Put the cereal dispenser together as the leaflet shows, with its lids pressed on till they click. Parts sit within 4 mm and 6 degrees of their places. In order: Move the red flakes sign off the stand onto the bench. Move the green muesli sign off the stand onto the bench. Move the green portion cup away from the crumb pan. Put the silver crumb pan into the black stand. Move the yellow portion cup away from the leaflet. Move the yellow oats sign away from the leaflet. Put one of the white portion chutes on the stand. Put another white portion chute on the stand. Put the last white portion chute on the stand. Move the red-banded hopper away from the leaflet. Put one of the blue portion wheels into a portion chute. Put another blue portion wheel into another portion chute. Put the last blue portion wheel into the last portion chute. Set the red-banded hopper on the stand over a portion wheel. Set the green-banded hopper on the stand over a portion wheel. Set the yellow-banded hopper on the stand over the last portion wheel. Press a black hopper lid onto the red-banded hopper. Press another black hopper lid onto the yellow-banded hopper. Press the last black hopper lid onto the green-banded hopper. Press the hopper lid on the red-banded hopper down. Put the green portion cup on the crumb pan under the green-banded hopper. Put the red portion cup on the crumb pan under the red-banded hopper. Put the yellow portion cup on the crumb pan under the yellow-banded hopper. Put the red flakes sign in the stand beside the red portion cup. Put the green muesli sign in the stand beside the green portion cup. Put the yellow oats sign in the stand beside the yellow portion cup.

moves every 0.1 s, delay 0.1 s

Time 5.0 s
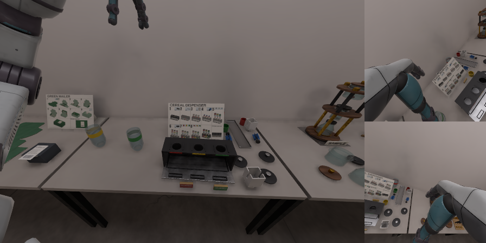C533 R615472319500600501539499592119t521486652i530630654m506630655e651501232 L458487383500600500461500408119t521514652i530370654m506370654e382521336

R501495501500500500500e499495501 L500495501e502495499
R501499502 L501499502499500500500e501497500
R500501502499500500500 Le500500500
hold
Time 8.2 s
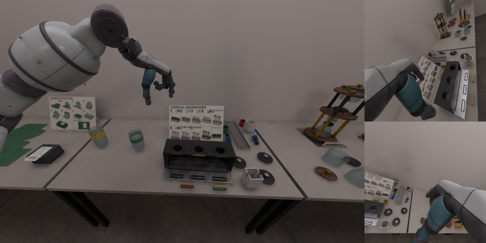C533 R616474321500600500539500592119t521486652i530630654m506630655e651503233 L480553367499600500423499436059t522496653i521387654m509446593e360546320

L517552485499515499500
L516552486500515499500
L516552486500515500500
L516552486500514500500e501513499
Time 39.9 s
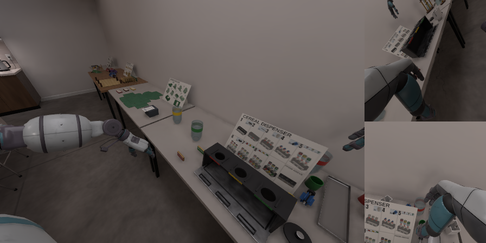C533 R665583338482593533588500547075t521511653i530606655m506606654e664545192 L443642374501598522400499508060t521497653i521388654m509446593e341549295

R523551507505510502500
R522552507505510501500m500499500
R522551507505509501500
R521551506505508501500e499513506
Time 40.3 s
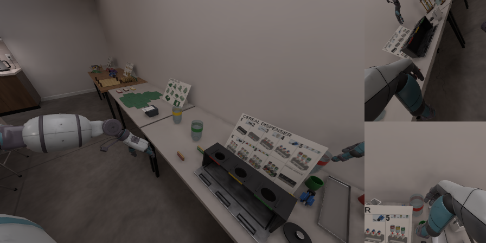C533 R674602341485590540593500536074t521511653i530606655m506606654e663550193 L443642374501598522400499508060t521497653i521388654m509446593e341549295

R520552506505508501500
R516552505504507500500
R511554503503506500500
R506548502503505500500
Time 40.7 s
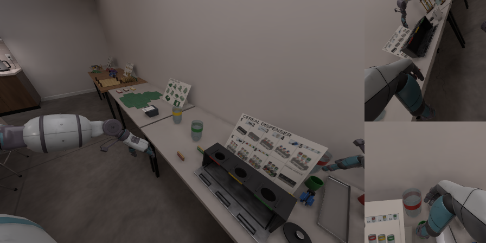C533 R682627344488587547597500525074t521511653i530606655m506605655e663558197 L443642374501598522400499508060t521497653i521388654m509446593e341549295

R502542501502504500500
R500532500
R499523500e499506506
R500512500
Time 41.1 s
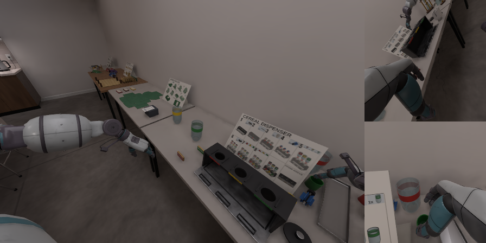C533 R683640344489587549598500522074t521511653i530606655m506605655e662563199 L443642374501598522400499508060t521497653i521388654m509446593e341549295

hold
hold
hold
hold
R497509502
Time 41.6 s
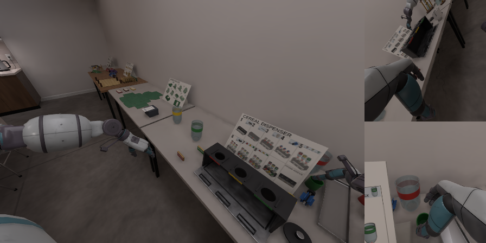C533 R683642344489587549598500522074t521511653i530606655m506605655e662564200 L443642374501598522400499508060t521497653i521388654m509446593e341549295

R494518503
R495526502
R498526501
R500523500
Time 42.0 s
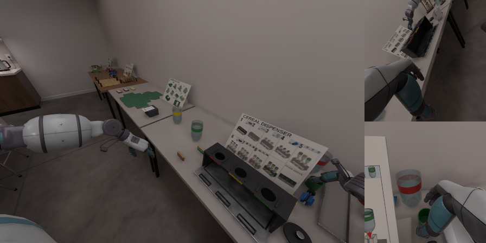C533 R681650345489587549598500522074t521511653i530606655m506605655e661566202 L443642374501598522400499508060t521497653i521388654m509446593e341549295

R500517500
R500509500
hold
hold
